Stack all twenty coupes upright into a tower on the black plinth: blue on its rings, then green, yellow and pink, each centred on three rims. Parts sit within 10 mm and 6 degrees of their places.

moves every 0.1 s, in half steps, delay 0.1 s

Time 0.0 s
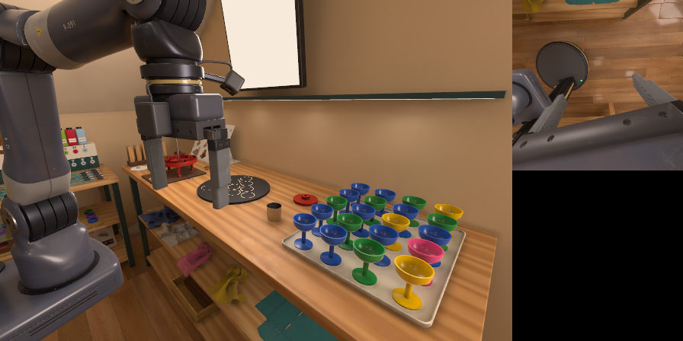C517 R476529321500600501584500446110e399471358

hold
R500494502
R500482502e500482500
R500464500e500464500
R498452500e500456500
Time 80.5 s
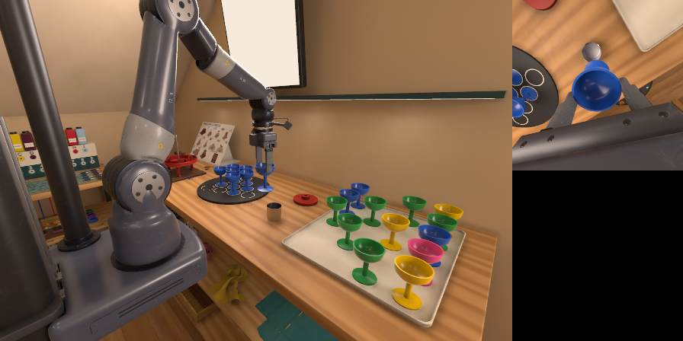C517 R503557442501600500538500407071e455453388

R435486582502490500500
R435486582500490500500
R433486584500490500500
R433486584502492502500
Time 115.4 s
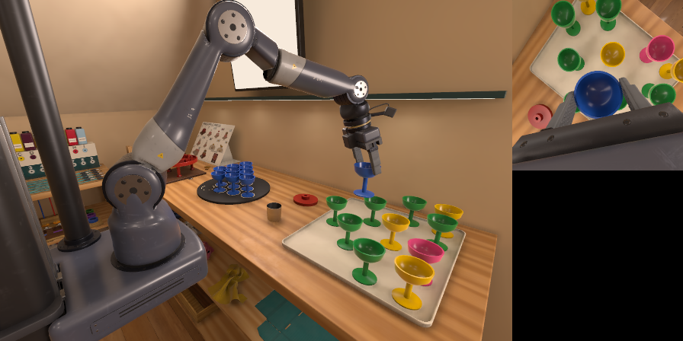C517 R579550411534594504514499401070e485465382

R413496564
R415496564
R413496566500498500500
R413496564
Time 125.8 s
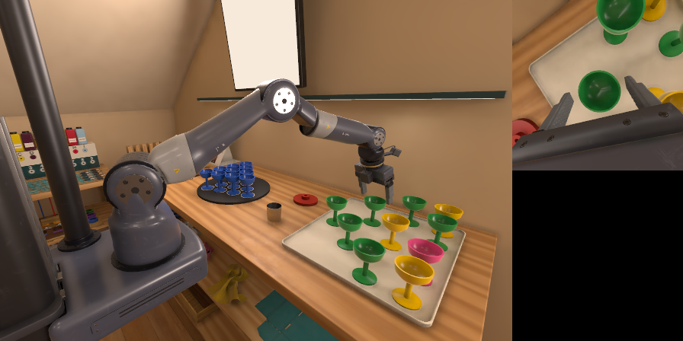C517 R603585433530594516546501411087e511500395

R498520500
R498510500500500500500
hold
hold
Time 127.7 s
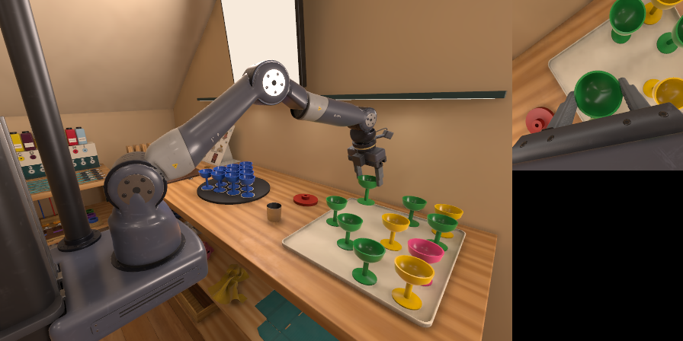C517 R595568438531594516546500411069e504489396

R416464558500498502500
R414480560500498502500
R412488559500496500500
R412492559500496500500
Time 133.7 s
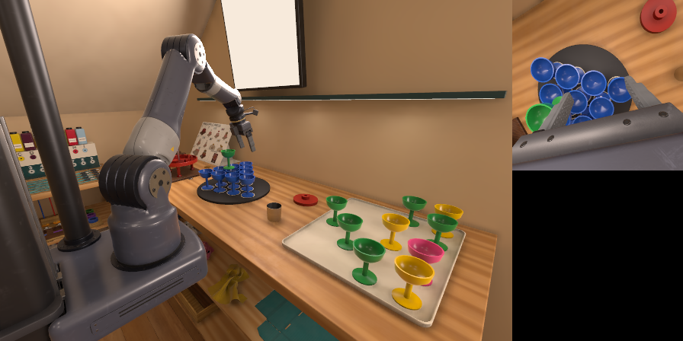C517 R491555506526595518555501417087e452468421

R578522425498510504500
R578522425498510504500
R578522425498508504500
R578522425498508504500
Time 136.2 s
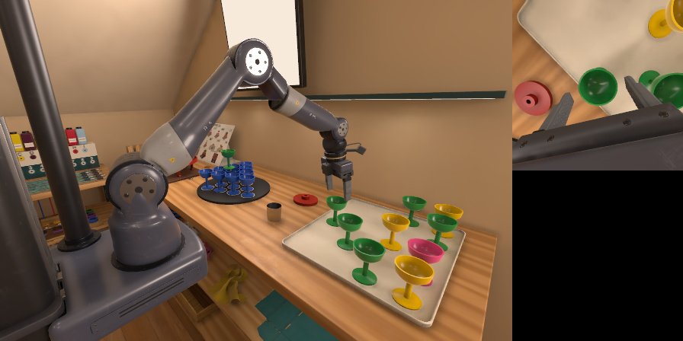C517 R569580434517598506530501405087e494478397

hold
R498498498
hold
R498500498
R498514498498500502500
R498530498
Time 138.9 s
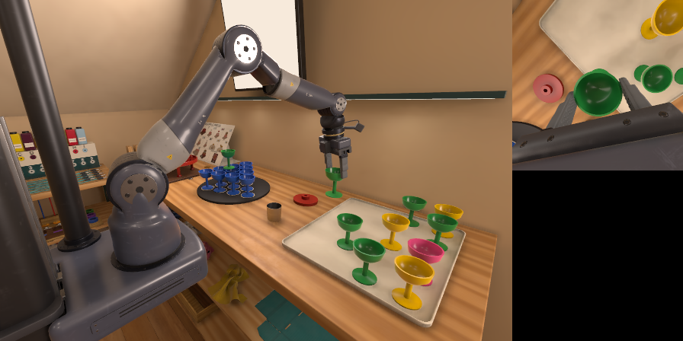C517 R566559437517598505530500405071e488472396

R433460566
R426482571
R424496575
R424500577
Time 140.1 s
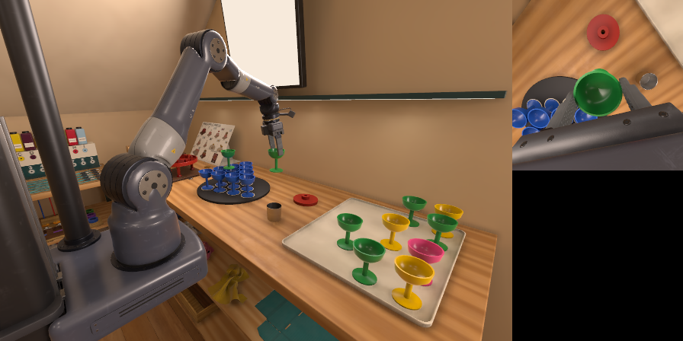C517 R518554486517598505530499405071e466468414

R424502573
R426502575
R426502575
R424502575
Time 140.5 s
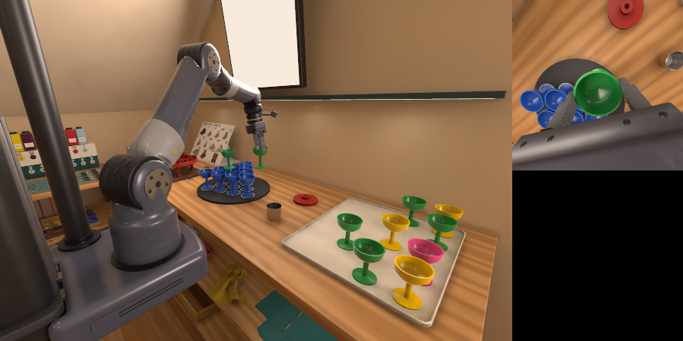C517 R502555503517599505530499405071e460473424

R426504573
R429508569
R442512554
R462514536
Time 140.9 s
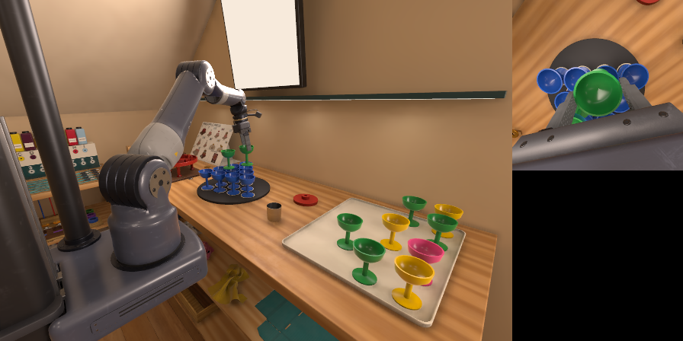C517 R486557519517599504530499405071e454482435

R482508516
hold
hold
hold
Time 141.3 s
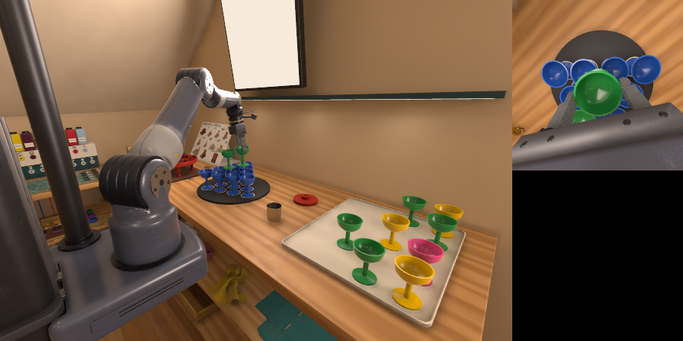C517 R482559523516599505530500405071e452487439

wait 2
R500496496
R503496494
hold
R500498496
hold
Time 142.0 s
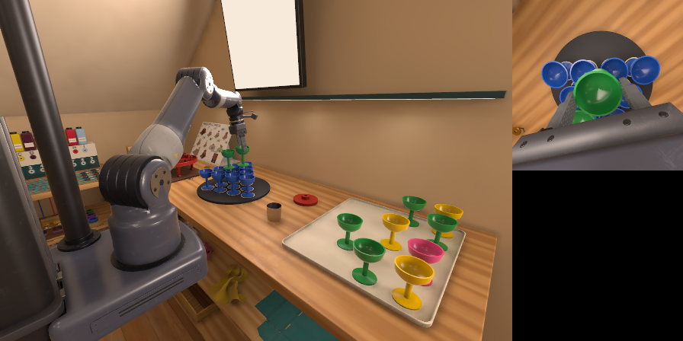C517 R483558523516599505530500405071e452486438

hold
R494508499
R488518501
R488522499
R494520499
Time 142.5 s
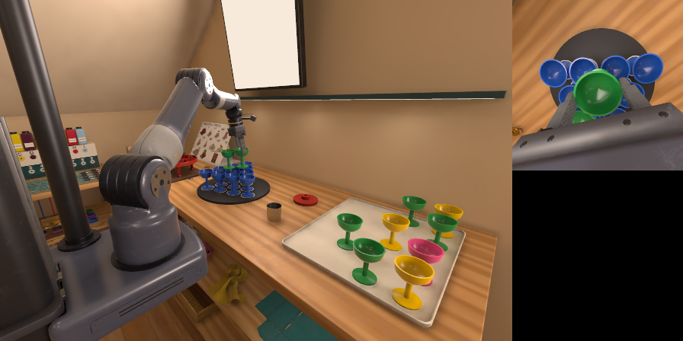C517 R481561523516599505530500405071e452487439

R498514498
R498508498502500500514
hold
R500498496500500500500
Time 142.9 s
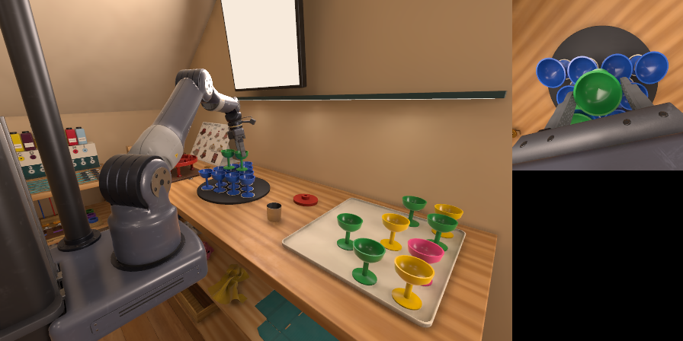C517 R480564523516598505530500405078e451487439

R500498496
hold
hold
R500476496
R505454488
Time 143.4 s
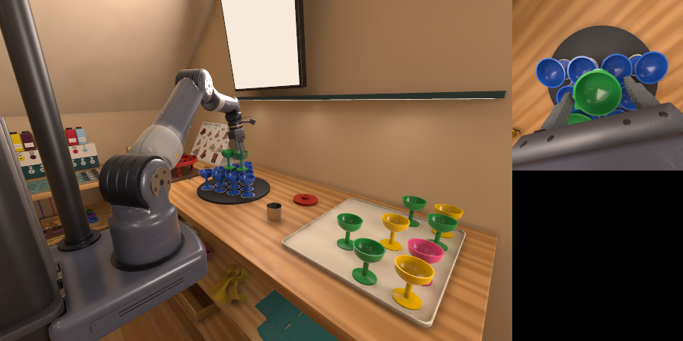C517 R480564523516599505530500405085e451487439

R522448460
R538460427500500502503
R547480410
R550498407500502502500
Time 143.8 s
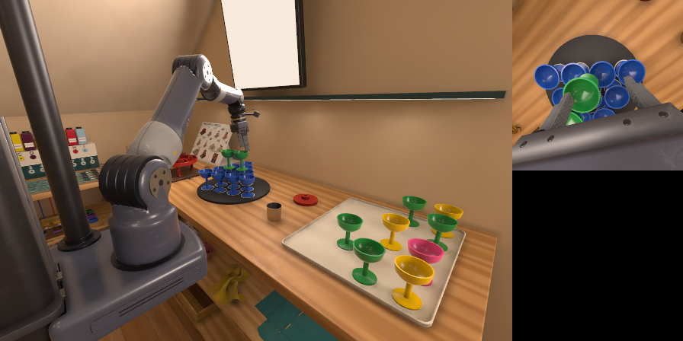C517 R486555513516599505530500405088e453479432

R552510405
R552514407498502502500
R550514407498502504500
R550514405
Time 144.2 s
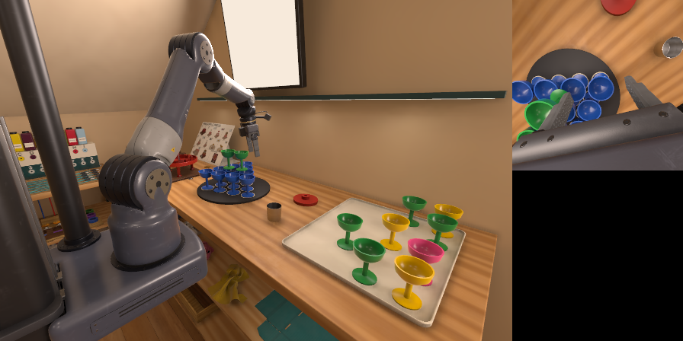C517 R498557493514599505529500404088e456468419

R550514405500502504500
R550514407
R552516405498502502500
R550516405498502504500
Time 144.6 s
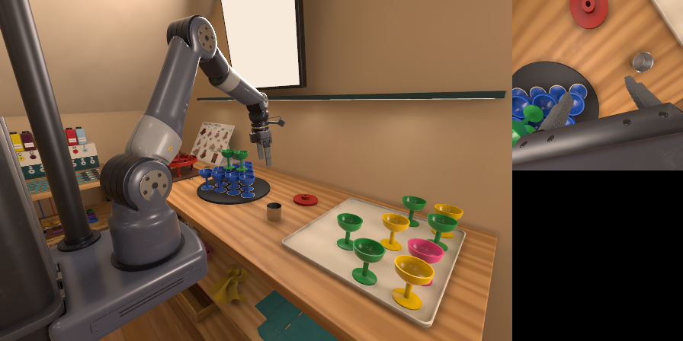C517 R510561470512599504527501404088e461462406

R550514407
R552514407498502502500
R550516407498502504500
R550516407498502504500
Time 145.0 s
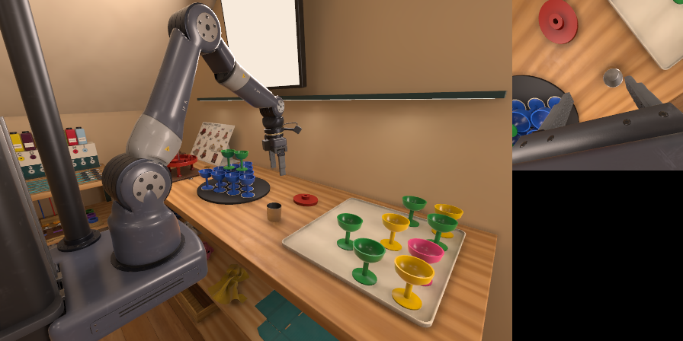C517 R520565452509600503526500403088e465460400

R549514409498502504500
R550514407
R552516407500502502500
R550516407500502504500
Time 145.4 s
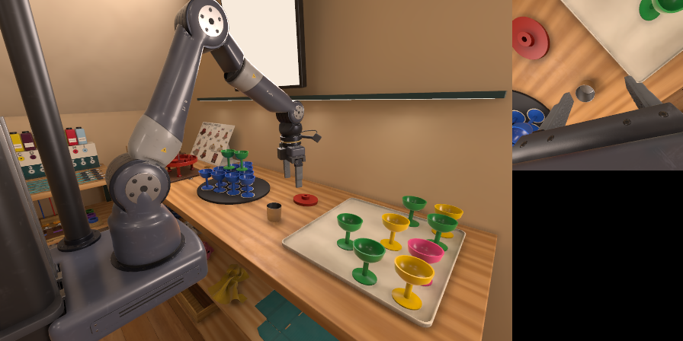C517 R533569429506600502525501403088e471459390

R550516407498502504500
R550514407498502502500
R550516407498502502500
R550516407498502504500
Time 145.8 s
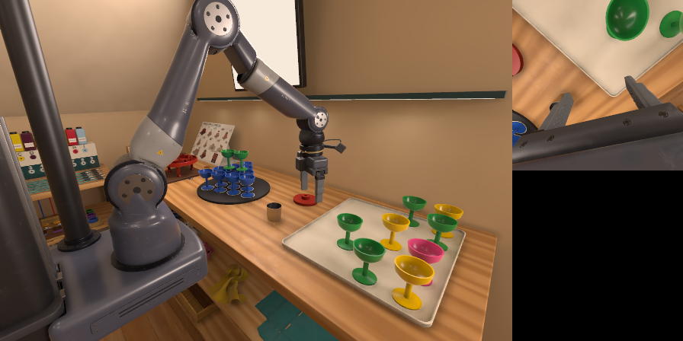C517 R542572412504600502524501403088e477461385

R551514409
R549514409498502502500
R550516407498502502500
R550516407500502502500
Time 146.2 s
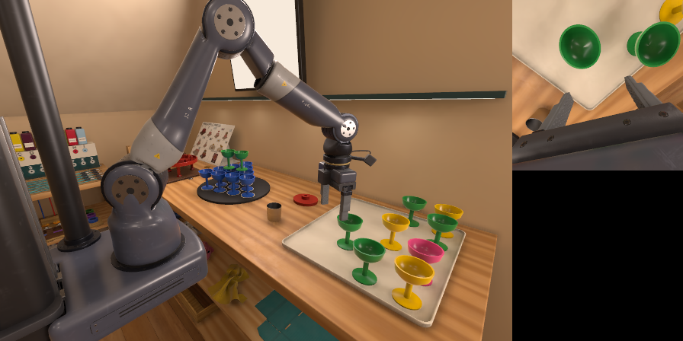C517 R554575391502600501523500403088e485464378

R549514411
R547514412498500502500
R537512429498500502500
R527508450
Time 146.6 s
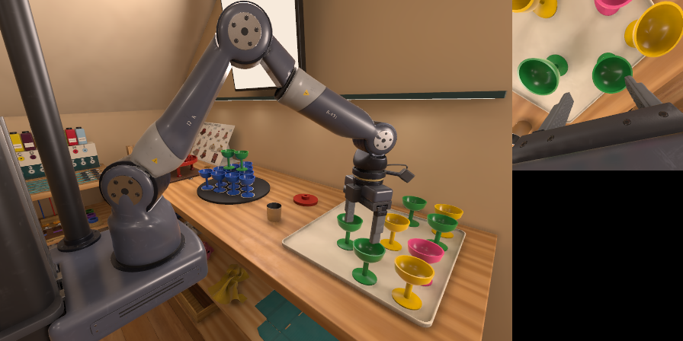C517 R564579372500600501522501402088e494470370

R513502475
R503500492
hold
hold
hold
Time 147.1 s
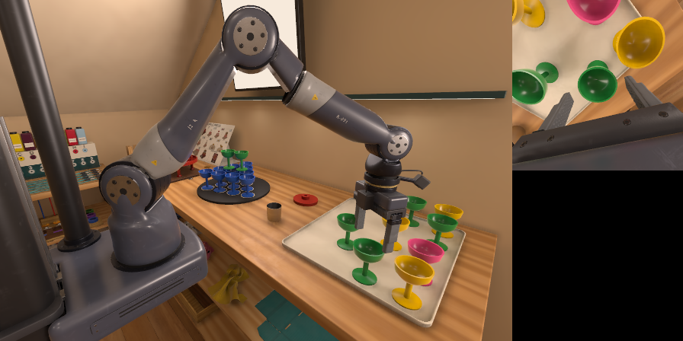C517 R567580367500600500522500402088e497473366

hold
R496498504
hold
hold
hold
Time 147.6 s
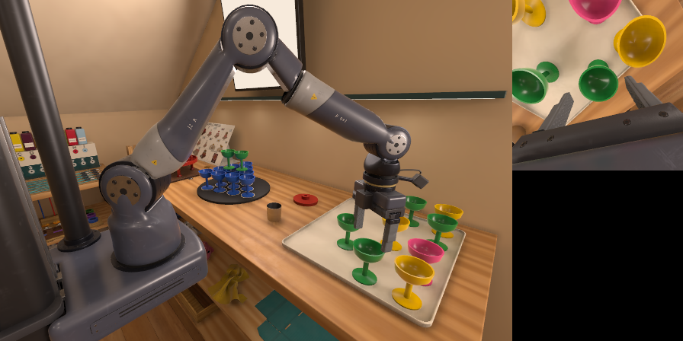C517 R567580368500600500522500402088e497473367

R496516498
R496534498
R498538498
R498532500500502498497
R498522500
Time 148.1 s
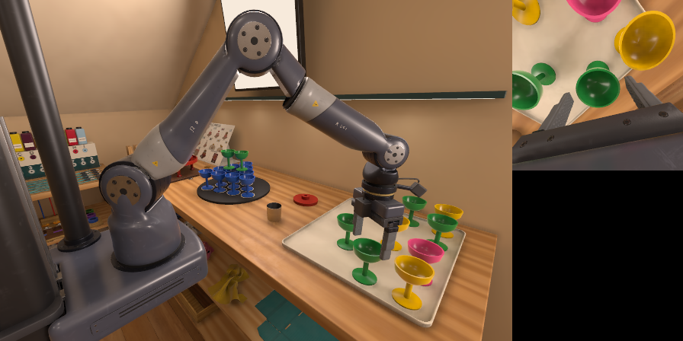C517 R566585367500600500522500402088e499475367

R498510500500500500500
hold
R498500500
R498500500500500500481
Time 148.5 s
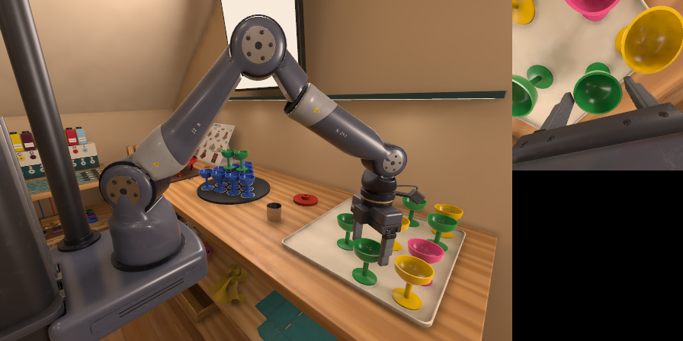C517 R566589367500600500521500402085e500476367

hold
hold
hold
hold
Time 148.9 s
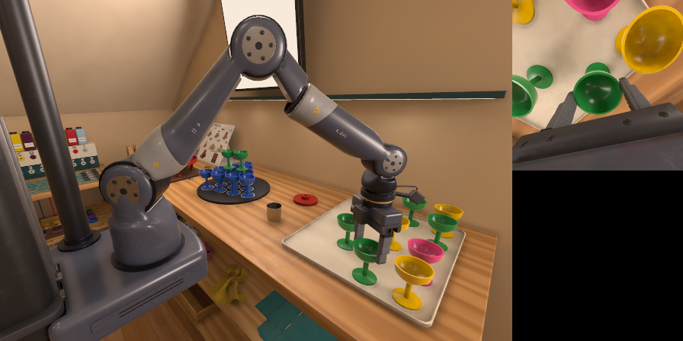C517 R566589367500600500521500402071e500476367

R498500500500500500493
R498500500500500500504
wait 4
R498474500
R496448504498500500500
R484424518498498498500
R472416535500496500500
R458426556500494500500
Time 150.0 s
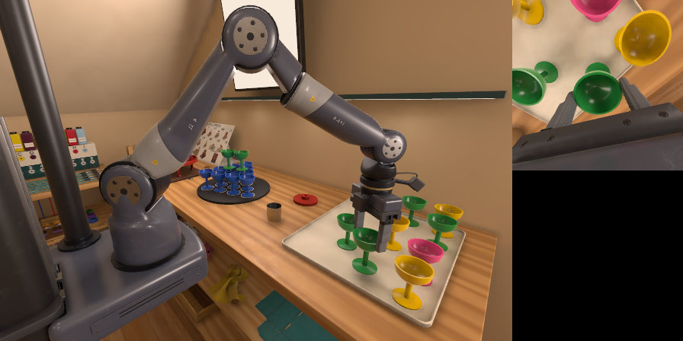C517 R565579369501600500522499402071e495471368

R447444571500494500500
R440460580500492500500
R437474584500490502500
R437484586502490502500
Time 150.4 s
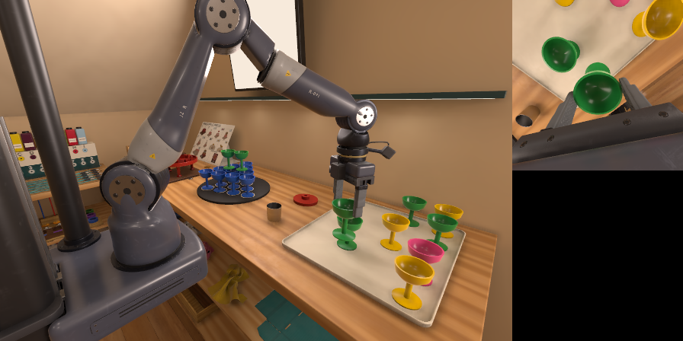C517 R554566384501600499527499404071e483462373

R437490586502488500500
R437492586500486500500
R437492588500486500500
R437492588502488500500
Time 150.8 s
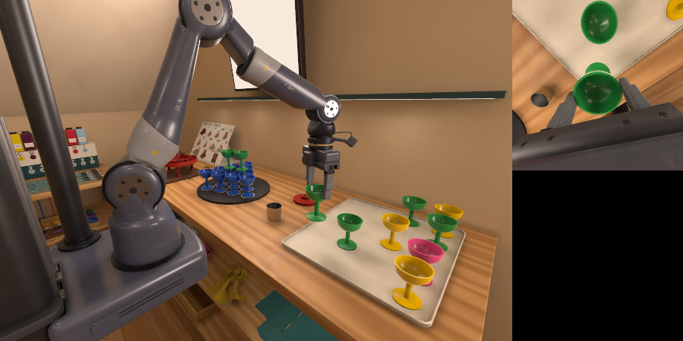C517 R541564403501600499535499406071e473458380

R435494588502486502500
R435492586502484502500
R437492586500486500500
R437492586500486500500
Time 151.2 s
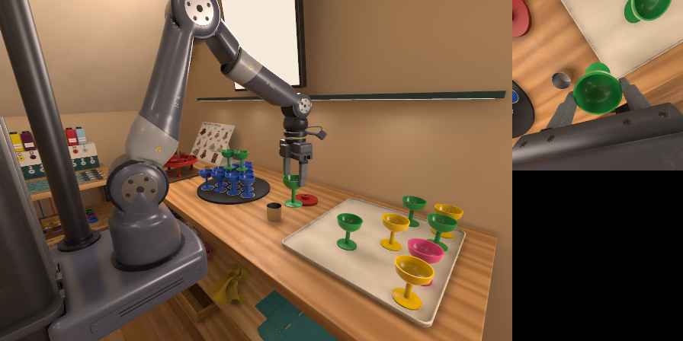C517 R527562422500600499545499411071e466456386

R437494588502484500500
R439492586502484500500
R439492586502484500500
R437494586502486502500
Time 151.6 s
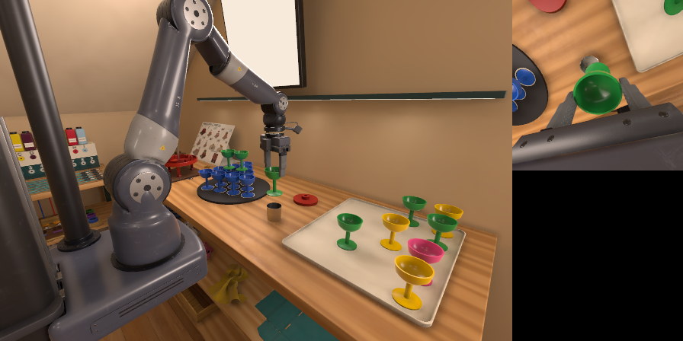C517 R513561442501600499555499417071e461456392

R437494586502486502500
R437492586500486500500
R437492586500486500500
R437492586502486500500
